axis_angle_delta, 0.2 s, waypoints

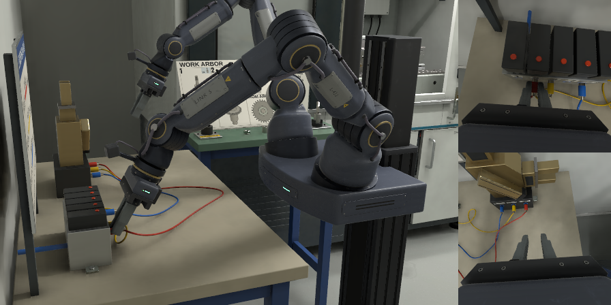R 504 -310 1036, 50 0 -87, 0 -100 0, 25. L 638 195 904, 50 0 -87, 0 -100 0, 12. Base. Camera 753 1160 1344, -34 -90 -28, -94 35 1

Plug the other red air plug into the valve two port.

right position: 0.0 0.0 0.0
left position: -0.1 0.0 0.0; rotation: 0.05 0.14 0.99 0.5; gripper: 2.5
base: 0.0 0.0 0.0
